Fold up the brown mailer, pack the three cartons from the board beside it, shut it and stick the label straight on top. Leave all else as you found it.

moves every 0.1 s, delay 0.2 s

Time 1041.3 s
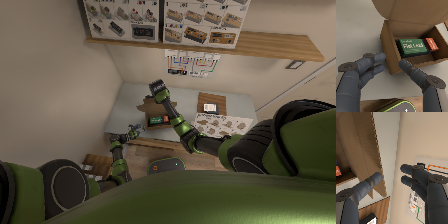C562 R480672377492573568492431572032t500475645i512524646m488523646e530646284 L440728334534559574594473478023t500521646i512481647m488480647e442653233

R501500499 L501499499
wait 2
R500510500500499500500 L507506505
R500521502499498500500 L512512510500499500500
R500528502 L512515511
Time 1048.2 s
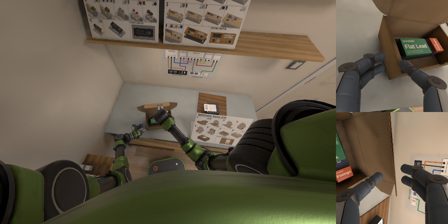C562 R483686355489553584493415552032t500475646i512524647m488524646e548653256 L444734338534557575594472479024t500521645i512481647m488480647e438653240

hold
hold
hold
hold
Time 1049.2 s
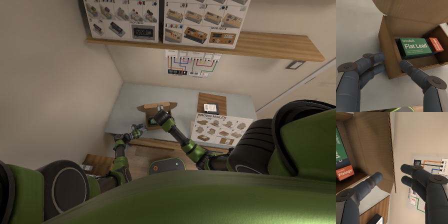C562 R483685353489553584493415553032t500475646i512524647m488524646e549653255 L443732337534558574594473478027t500522645i512477647m488477647e440653237

R561508514489497515500 L485460527510525521500
R568509516488497517500 L484461531510527524500
R569509517487497517500 L483462533510528525500
R568510518487497517500 L483463533510528525500
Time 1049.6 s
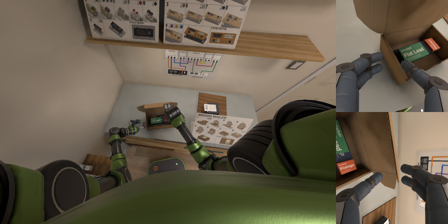C562 R497688357481559578501420561032t500475646i512524647m488524646e552653252 L440721343538558572591492458032t500525646i512476647m488476647e439653240

R561514523484496519500 L483463533511528525500
R551518530481495523500 L483463533511528525500
R529521538480495525500 L486466534510527524500
R508523541481495524500 L490472535509525522500
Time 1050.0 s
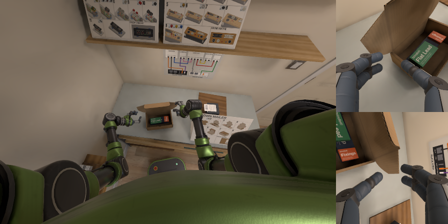C562 R520693365461566564515436576032t500475646i512524647m488524646e549653256 L433707355544561566567527431032t500525646i512476647m488476647e432651254

R492524535486496517500 L498487531506518515500
R484523526492498510500 L506503526504510508500
R481522519 L512514521
R481520514499500501500t500505499i500495499m500496500 L514517517501501501500t500496500i500504500m500504500
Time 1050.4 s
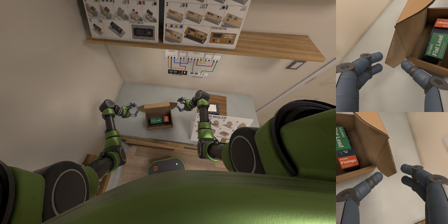C562 R519701376443566550524455586032t500475646i512524647m488524646e550650276 L431702365546565561543544421032t500525646i512476647m488476647e429647265

R486514509i500494499 L510512511t500495500i500505500m500505500
Rt500505500i500494500m500496500 L506507505t500495500i500505500m500505500
Rt500504500i500495500m500496500 Lt500495500i500505500m500505500
Rt500504500i500495500m500496500 Lt500495500i500505500m500505500
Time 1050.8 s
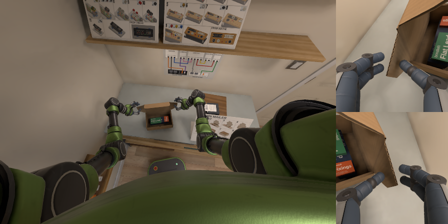C562 R515707380442566549524456587023t500479645i512519646m488520646e550649283 L435706371546565561542545421023t500520646i512480647m488480647e429645270

Rt500505500i500495500m500496500 Lt500495500i500505500m500505500
Rt500504500i500495500m500496500 Lt500495500i500505500m500505500
Rt500504500i500495500m500496500 Lt500495500i500505500m500505500
Rt500504500i500495500m500496500 Lt500495500i500505500m500505500
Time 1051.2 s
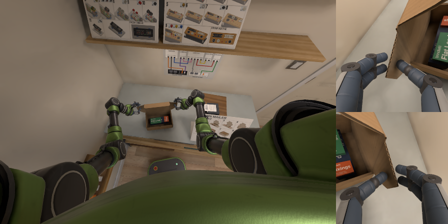C562 R514707380443566549524456587013t500485645i512513647m488516646e550649283 L435707371546565561542545421012t500515646i512485647m488486647e429645270

Rt500504500i500495500m500496500 Lt500495500i500505500m500505500
Rt500504500i500495500m500495500 Lt500500499i500505500m500505500
Rt500502500i500499499m500495500 Lt500501500i500505500m500506500
Rt500499500i500500499m500495500 Lt500494498i500503499m500503499
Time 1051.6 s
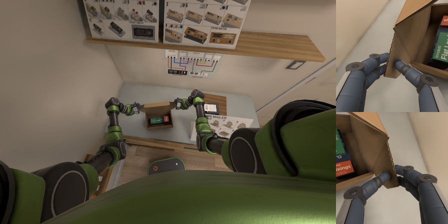C562 R514707380443566549524456587005t500488645i512509647m488512646e550649283 L435707371546565561542544421004t500511646i512490647m488490647e429645270

Rm500495500 Lt500487495i500506497m500506497
Rt500507497i500493498m500497498 Lt500481491i500510494m500510494
Rt500514494i500489496m500493496 Li500512493m500512493
Rt500518491i500486494m500490494 Li500513494
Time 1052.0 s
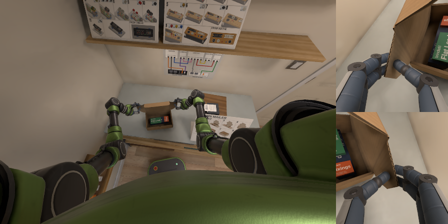C562 R514707380443566549524456587003t500488645i512509646m488508647e550649283 L435707371546565560542544421000t500509645i512491647m488492647e429645270

Rt500516492m500489495 Lm500512494
Rt500515493i500487494m500489495
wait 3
R501499499499501500500 L499499498500498500500
R500499495496507500500 L501499495496492499500
R500499491492514500500 L502498491493485498500
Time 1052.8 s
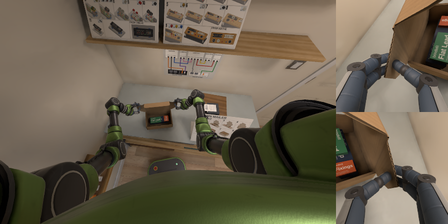C562 R514707380443566549524457587000t500491644i512507646m488507646e550649283 L435707371546565561542544421000t500508644i512492646m488493646e429645270

R499498487489519501500 L504498487490480497500
R498498485488521502500 L506498485489477496500
R497498485488522503500 L507498486488477494500
R495499486488522505500 L509499487489477493500
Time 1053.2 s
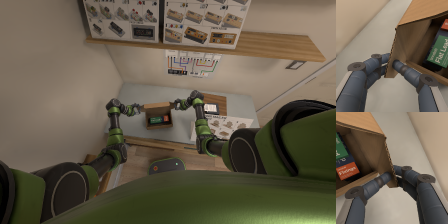C562 R514707377451571551540466585000t500491644i512506646m488508646e549650278 L436707368536570562558535427000t500508644i512493646m488492646e431648264

R494499487488522506500i500489495m500488494 L510499488489478491500t500485493i500510495m500515493
R492500487489522507500 L511500489491478491500
R491500486490522508500 L513500489493477489500
R490500485492522509500 L514500488495477489500
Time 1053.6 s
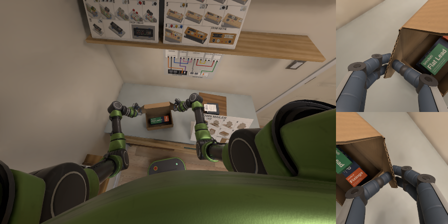C562 R513707374460576552562480576000t500492644i512506646m488508646e549651272 L438707364526575560578521441000t500507644i512493645m488491646e434650258

R490501484495521511500 L515501487497478488500
R490502484498521512500 L515502486500478487500
R489503484499521513500 L515503487502478486500
R489503485500521514500 L516503488504478486500
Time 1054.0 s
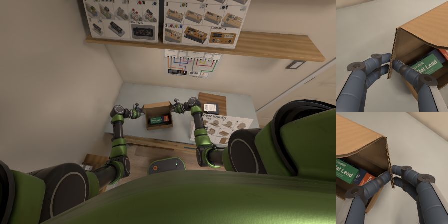C562 R510707370465576555579492561000t500492644i512506646m488507645e549652265 L442707361520576562591509459000t500507644i512493646m488492646e436651252

R488504486501521515500 L516504489505479485500
R487504486503520516500 L516504490507479485500t500486493i500511495m500512495
R487504488504521515500 L516505492508478486500
R487505487506521514500 L516506492510478488500
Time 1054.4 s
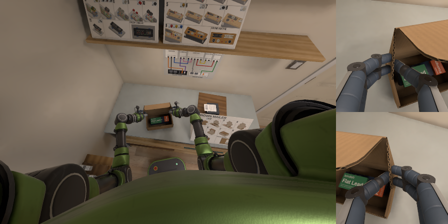C562 R506709365468570564592507538000t500491644i512506646m488506645e549653252 L447708358515570570599493486000t500508645i512493645m488493645e440653238

R492512482511515512500m500491497 L513513485514484491500
R498521475516508509500 L510521476518492495500
R503529471519502507500 L506530471519498498500
R504534472518500505500 L504535472518500500500
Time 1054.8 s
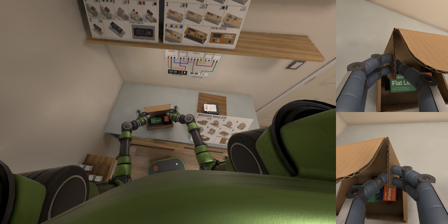C562 R503711361472559576596518522000t500491645i512506645m488506645e552652243 L451711354507558581598482504000t500508645i512493645m488494645e442653228

R503535477516499504500 L503537477516501500500
R503535482515499503500 L503537482515502500500
R502532488516498503500 L502534487516502501500
R501527491517499503500 L501529491517501502500
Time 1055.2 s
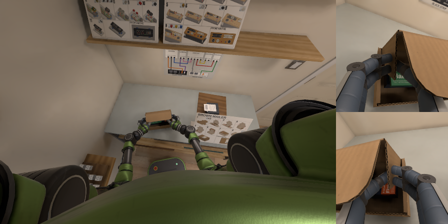C562 R504722354469542586595519525000t500491645i512506645m488506646e552652242 L452721347508541591598481500000t500508645i512493645m488493645e442653227

R501517495514500502500 L500519494513500502500
Ri500490497m500490495
L500504499503500501500t500484492i500510497
hold
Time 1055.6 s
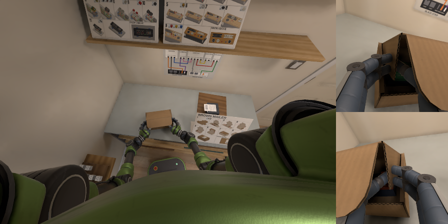C562 R505729351468527591594517528000t500491645i512506645m488507646e550653248 L452728344508527596598482497000t500508645i512493644m488493646e441653233

L501502500
hold
hold
hold
L500500500500500500500
